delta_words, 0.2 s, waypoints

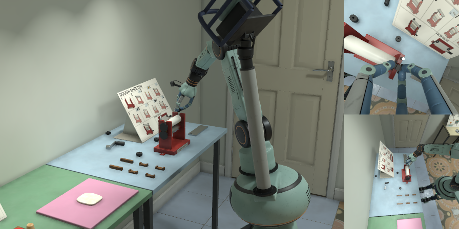R 36 636 2151, -38 90 19, 46 0 89, 12, tips 0 -26 148, 7 5 146, -7 5 146. Base. Camera 835, 0 30 95, 100 1 0

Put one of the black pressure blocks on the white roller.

R right 1 down 4 away 1 tipaway 1 ccw 1 tipleft 1 close 12t500511496i496492496m504493496
